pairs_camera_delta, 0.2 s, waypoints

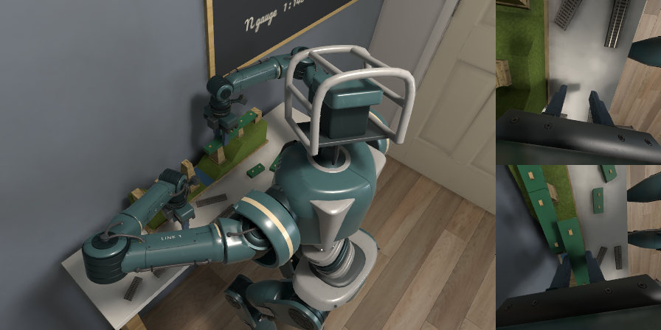R -89 -87 1212, -3 66 75, 73 52 -43, 27. L -211 183 1131, -4 66 75, 67 58 -47, 42. Base. Camera 1034, 3 -66 -75

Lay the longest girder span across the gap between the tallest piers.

R: position x=-45 y=+4 z=-14 rotation rx=+0.3 ry=-0.7 rz=-0.1 grip=-27 | L: rotation rx=+0.0 ry=+0.0 rz=+0.0 | base forward=+0 left=+0 turn_left=+0.0
